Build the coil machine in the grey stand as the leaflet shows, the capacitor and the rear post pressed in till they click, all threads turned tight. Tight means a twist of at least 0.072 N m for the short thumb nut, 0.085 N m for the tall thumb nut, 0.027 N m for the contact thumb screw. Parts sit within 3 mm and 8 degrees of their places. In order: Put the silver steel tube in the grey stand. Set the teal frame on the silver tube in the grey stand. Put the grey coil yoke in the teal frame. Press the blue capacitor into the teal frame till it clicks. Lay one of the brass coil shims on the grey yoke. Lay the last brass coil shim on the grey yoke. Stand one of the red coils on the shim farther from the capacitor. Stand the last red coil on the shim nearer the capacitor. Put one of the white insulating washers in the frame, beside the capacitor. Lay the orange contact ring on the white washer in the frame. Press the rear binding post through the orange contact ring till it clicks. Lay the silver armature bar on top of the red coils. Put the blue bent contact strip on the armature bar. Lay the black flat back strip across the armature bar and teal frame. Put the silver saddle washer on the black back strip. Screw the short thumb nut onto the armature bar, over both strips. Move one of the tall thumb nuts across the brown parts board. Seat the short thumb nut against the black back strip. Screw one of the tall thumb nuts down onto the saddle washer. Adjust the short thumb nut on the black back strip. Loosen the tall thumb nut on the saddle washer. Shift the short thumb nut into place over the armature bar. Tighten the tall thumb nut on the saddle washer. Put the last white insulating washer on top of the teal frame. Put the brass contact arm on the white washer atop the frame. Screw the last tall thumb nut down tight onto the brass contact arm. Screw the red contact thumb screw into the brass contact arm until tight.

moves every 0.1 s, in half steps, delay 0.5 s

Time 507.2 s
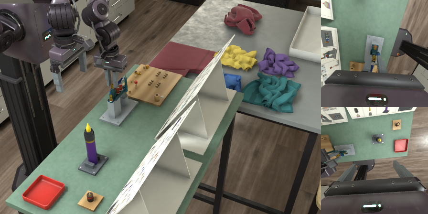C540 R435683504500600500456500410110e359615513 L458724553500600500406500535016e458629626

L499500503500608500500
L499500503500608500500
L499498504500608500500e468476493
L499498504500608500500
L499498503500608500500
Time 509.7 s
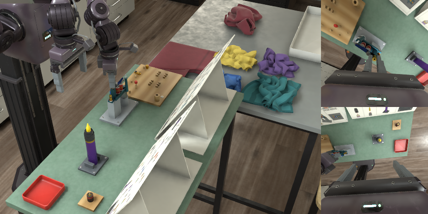C540 R435683504500600500456500410110e360615513 L458724553500600500493500400013e444618625

L499498503500500500509
hold
hold
hold
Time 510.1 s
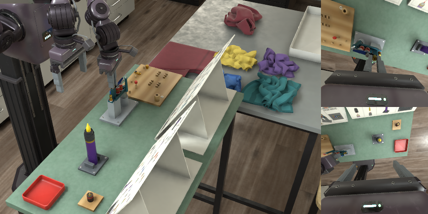C540 R435683504500600500456500410110e360615513 L458724553500600500475500403012e442617624

hold
L499496504
L502480506
L509464510500492500500
L532462521500464500500
L551468536500434500500
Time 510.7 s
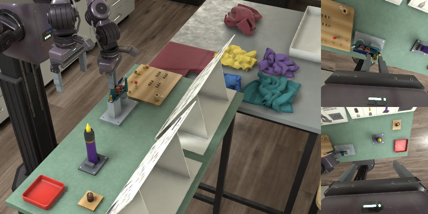C540 R435683504500600500456500410110e360615513 L458724553500600500475500403021e442617624

L559480540500416500500
L559492540500408500500
L555500535500406500500
L550502532501404497500
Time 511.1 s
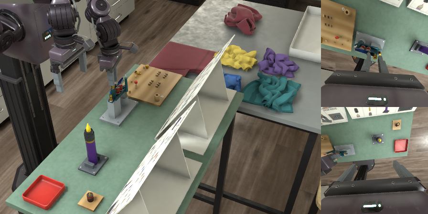C540 R435683504500600500456500410110e360615513 L459720554500600500477500403021e441616626

L546506532501404497500
L543508530500406500500
L543512530500406500500
L541516529499406498500
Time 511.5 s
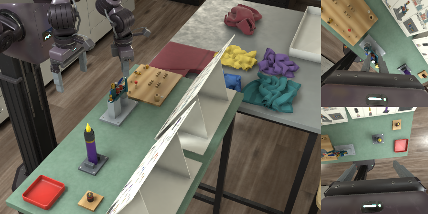C540 R435683504500600500456500410110e360615513 L472715562500600500536500407021e448616634

L540518527499406498500
L538522526499406498500
L535526525500406500500
L535532525500404500500
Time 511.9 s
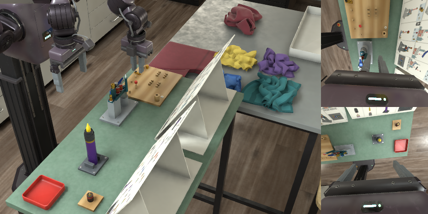C540 R435683504500600500456500410110e359616513 L483717568500600500590500456021e457621639

L533536523500404500500
L531542524502406499500e526540504
L527548521501406497500
L522556518499406498500
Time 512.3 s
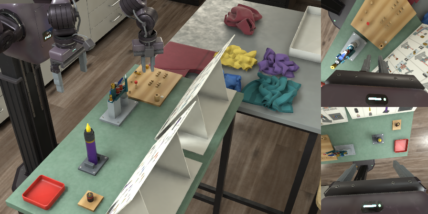C540 R435683504500600500456500410110e359616513 L491721573500600500598500518021e465628643

L517562515499412498500
L512564513500422500500
L506556506500446500500
L501542504499470498500
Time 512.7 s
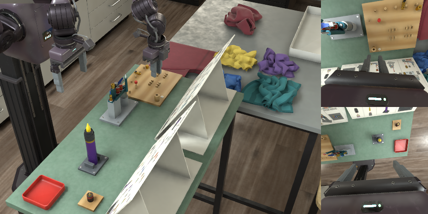C540 R435683504500600500456500410110e359615513 L500730578499600500553500585021e472637645

L499522503499488498500
L499506503
hold
hold
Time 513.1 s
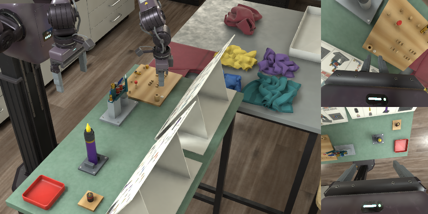C540 R435683504500600500456500410110e359615512 L504743581499600500489500599021e478649647

L499512503
L499526503
L499532503
L499532503
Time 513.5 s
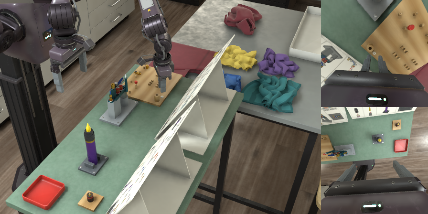C540 R435683504500600500456500410110e359615512 L505749582500600500475500597021e479653647

L499526503
L497520503e499506490
L499512503e500506492
L499506503e500506494
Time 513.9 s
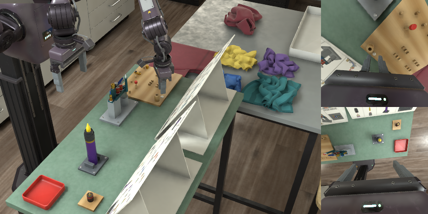C540 R435683504500600500456500410110e359615512 L505752582500600500475500597021e480654646

L499504503
L499504503
hold
L499504503500500500494
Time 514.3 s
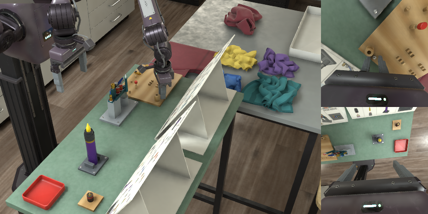C540 R435683504500600500456500410110e359616513 L505759582500600500476500597021e480657645

hold
hold
hold
hold
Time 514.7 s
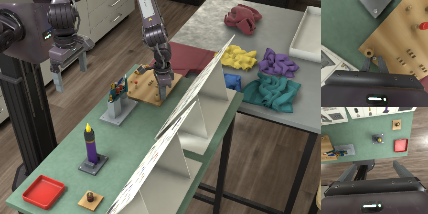C540 R435683504500600500456500410110e359615512 L505759582500600500476500597021e480658645

hold
hold
hold
L497504505500500500497
hold
